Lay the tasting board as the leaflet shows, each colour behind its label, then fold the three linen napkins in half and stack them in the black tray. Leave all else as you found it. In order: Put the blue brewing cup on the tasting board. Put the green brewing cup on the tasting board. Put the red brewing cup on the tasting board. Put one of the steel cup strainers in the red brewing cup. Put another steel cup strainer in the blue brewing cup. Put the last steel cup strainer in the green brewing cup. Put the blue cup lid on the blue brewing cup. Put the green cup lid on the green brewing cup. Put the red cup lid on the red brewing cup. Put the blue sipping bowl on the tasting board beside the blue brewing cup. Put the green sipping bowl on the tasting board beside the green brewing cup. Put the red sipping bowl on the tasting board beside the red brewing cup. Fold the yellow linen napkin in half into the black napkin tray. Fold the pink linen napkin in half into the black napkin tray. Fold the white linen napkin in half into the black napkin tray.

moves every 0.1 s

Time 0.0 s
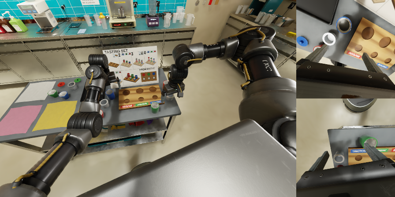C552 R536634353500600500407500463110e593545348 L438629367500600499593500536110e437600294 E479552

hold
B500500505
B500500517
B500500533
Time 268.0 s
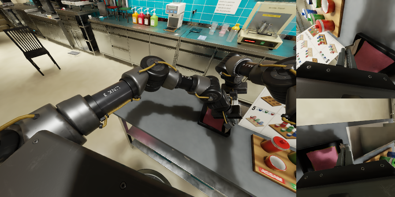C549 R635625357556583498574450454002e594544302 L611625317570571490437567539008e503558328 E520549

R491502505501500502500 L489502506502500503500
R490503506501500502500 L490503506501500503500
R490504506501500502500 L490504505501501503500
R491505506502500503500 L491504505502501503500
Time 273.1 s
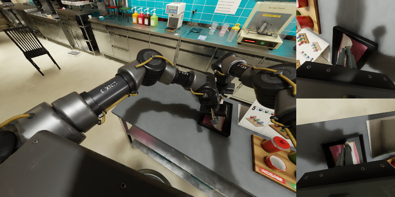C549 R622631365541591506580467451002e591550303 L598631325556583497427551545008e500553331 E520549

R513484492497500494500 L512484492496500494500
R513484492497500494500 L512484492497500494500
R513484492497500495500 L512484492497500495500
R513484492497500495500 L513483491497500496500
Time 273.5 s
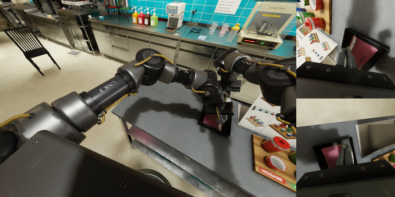C549 R627625362548588502578459452002e592545303 L603625322562578493431559543008e500552331 E520549

R513484492498500495500 L513484491498499496500
R513485492498500495500 L513485491498499495500
R514487491498500495500 L513486491497500495500
R514491491497500495500 L514491491497500494500e504502498
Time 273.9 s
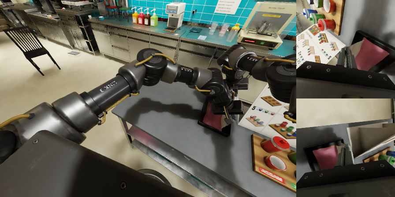C549 R633618359554584499575452454002e594541302 L609618319567573491435565540008e501552330 E520549

R515495491497500496500 L515495490497500494500
R516498491497500496500 L516498490496500494500
R516499490498499496500 L516500490496500494500
R513501492498499496500 L513501492497500494500
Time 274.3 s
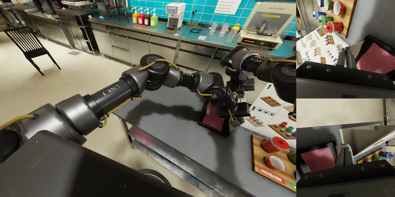C549 R640617354559581495571445456002e597541300 L616617315574566487441572536008e504556328 E520549

R510504494499500497500 L509503494498500496500
R504507497499500498500 L504507496498500498500
R502508499 L501509498
R500508500 L500509499500500499500
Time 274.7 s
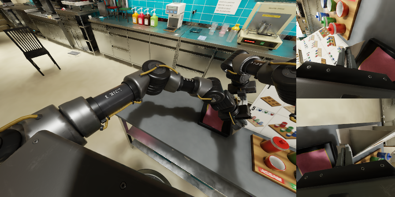C549 R643620352562578494569442458002e598543300 L619620312577562485445576534008e505561327 E520549

R500507500 L500506500
hold
L499501500
hold
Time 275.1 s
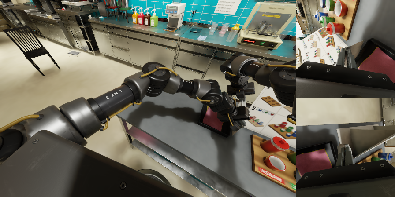C549 R643621352562578494569442458002e598544300 L619621312577562485445576534008e504562327 E520549

hold
hold
hold
hold
hold
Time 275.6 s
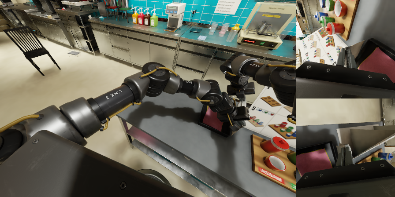C549 R643621352562578494569442457002e598544300 L619621312577562485445576534008e504562327 E520549

hold
R498501502501500501500 L498500501501500501500
R496501503 L496501502501500502500
R495501503501500502500 L494501503501500503500
R493502504502500503500 L492502504502500504500
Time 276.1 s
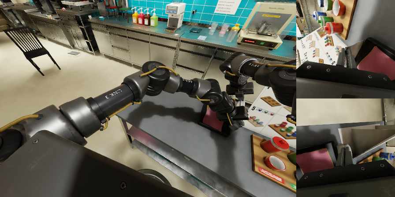C549 R642622353560580495571444457002e598544301 L617622313576564486443575535008e504561327 E520549

R492502505502500503500 L492502504503500504500
R492503506502500503500 L492503504503501504500
R491503506502500503500 L490503506502501504500
R490504506502500503500 L489503506502500504500
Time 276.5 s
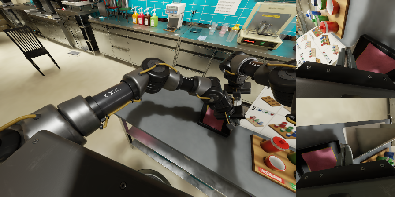C549 R639623355557582497573448455002e597545301 L614623315572568488439570538008e504559328 E520549

R489504507502500503500 L489504506502500503500
R489505507502500503500 L489505506502500503500
R490505507502500503500 L489506507502500503500
R489506507502500503500 L489506506502500504500
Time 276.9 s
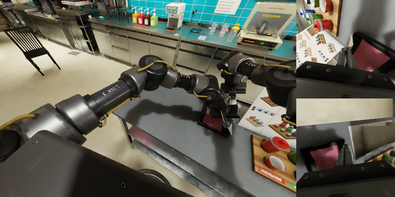C549 R634625358552585500575454453002e595546302 L609625319568573491436565540008e502557330 E520549

R489507507502499503500 L489507506502500504500
R490508506503499503500 L490507506502500503500
R491508506503500504500 L490507506502500504500
R491508506502500504500 L490508506502501504500
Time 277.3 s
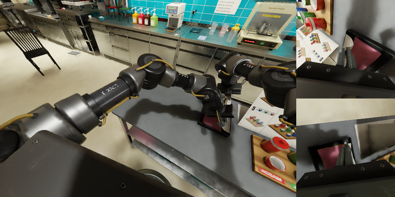C549 R629629361548588503578459452002e595548302 L605628321564577493432560542008e501556330 E520549

R490508506502500504500 L490508505502501504500
R490508506502500504500 L489508506502500504500
R491508506502500504500 L491508505502500504500
R492508506502500504500 L492508505502500504500
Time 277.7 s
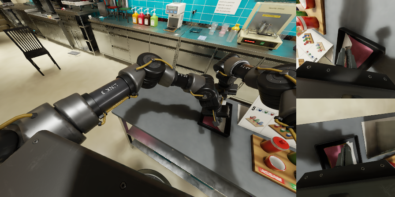C549 R625632363542590505580465451002e594550302 L600632324559580495429555544008e500556331 E520549

R492508505502500504500 L492508504502500505500
R492508505503500504500 L491508505502500505500
R493508505503500504500 L492508504502500504500
R493508505502500504500 L492509504502501504500e504496498
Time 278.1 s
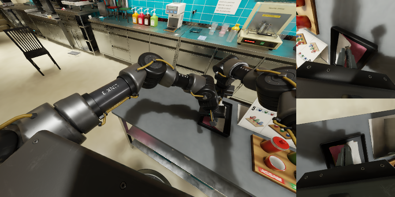C549 R621636366537593508582472450002e594552302 L597636326554584498426549546008e501556330 E520549

R492509505502500504500 L492509504502501505500e505496496
R492508505502500504500 L492508504502500505500
R493507504502500504500 L493507504503500505500
R493508504502500504500 L493507504503500504500
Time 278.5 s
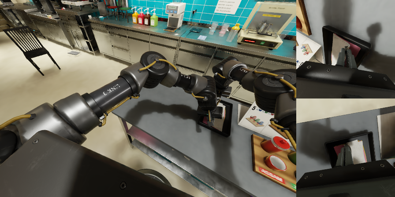C549 R618639368531594510583478449002e594554302 L594639328548588500423542548008e503554329 E520549

R494508504502500504500 L493507504502500504500
R493507505502500504500 L493507504502500504500
R494506505502500503500 L493507504502500504500
R494505504502500502500 L494506503501500503500
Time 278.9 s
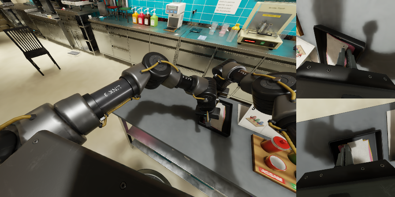C549 R615642370526596513584484448002e594556302 L591642330542590503420536549008e504554327 E520549

R495503502 L496503502501500502500
R497502502 L497501501
L498501500
R499501501
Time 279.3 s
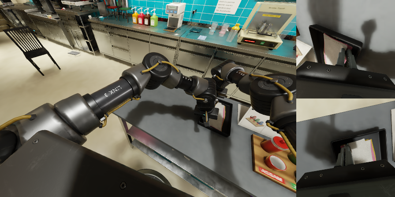C549 R614643370525596514584485448002e593557303 L589643331541591504420534549008e504555328 E520549

L499500500
hold
hold
hold
R500500500500500501522 L500500500500500501516
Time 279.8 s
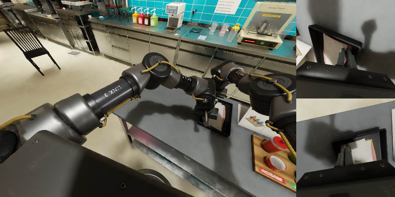C549 R613644371525596514584485448002e593558303 L589643331541591504420534549008e504555328 E520549

hold
hold
hold
hold
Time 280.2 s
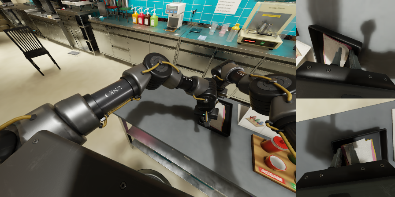C549 R613644371524596514584486448024e593558303 L589643331540592504419533549024e504555327 E520549

hold
hold
R498498501 L498497501
R497495502 L495494502
R495493503 L493491503
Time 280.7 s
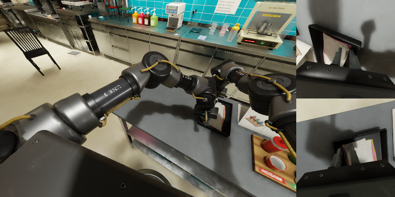C549 R613643371524596514584486448024e592557303 L588643331540592504419533549024e503553328 E520549

R494492503 L493489503500501500503
R494490502 L494485503500501501500
R495487502499500500503 L494481502499501503505
R496484501 L495478501499500503500
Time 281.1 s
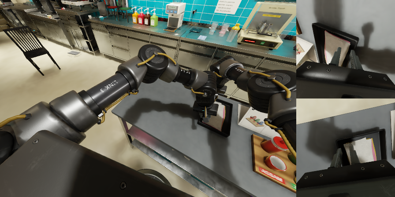C549 R611639372524596513584486448024e589555304 L586637332539592504420532550029e501548330 E520549

R495482501499500501504 L494476501500500503503
R495481500498501501500 L490478501500501504500
R495480500498501501503 L487481502500501505507
R494481500499500501500 L481488505500501505500
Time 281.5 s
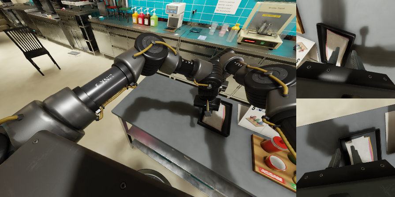C549 R609630372523597511584486448032e586551305 L581626333533594503418527550039e500540330 E520549

R494482500499500502508 L477494506501501506505
R495484498 L477497505501500506500
R494487497501500502507 L478497505501500506504
R494489497501500502500 L481497504501500505500
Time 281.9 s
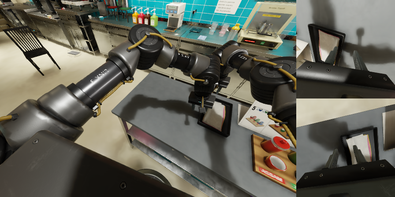C549 R606623372521597511585488448047e588545304 L572624336525597504416520551048e496536332 E520549

R495490497501500502503 L484498503501500504500e494490502
R495492498501500502500 L487498503500501503500
R496494498 L491498503500501502500
R498497499 L495500501
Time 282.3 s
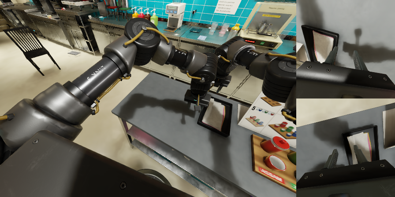C549 R604620371518598512585491448050e592542303 L566624337521598505416515552048e494533333 E520549

L498500500500500501503
hold
hold
hold
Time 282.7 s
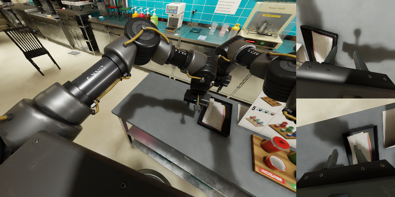C549 R604620371518598512585491448050e591542303 L565624337520598505416515552051e494533333 E520549

hold
R501502499500500501500 L495499500
R504505498 L491498499500500501500
R506506498500500501500 L488497499
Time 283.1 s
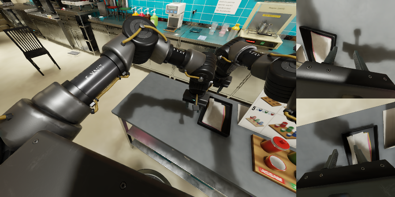C549 R605621370517598512585491448050e593542302 L563623337519598505416514552051e492532334 E520549

R507506498 L485497498500500501503
R507506498500500502500 L483497498499500502500
R507507497 L481496498499500502504
R509508497500500502500 L480496498500500502500
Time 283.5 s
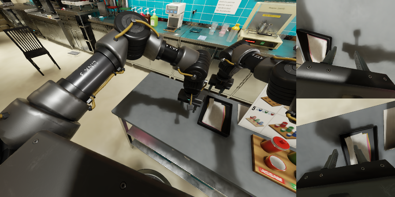C549 R608624369515598512585493448050e595544301 L555622336517598504415513552055e487530336 E520549

R510509497500500502497 L478496498500500502500
R510510497500500502500 L475495497499500503500
R510510497500500502500 L473494497499500503505
R511511497500500502500 L471494497499500503500
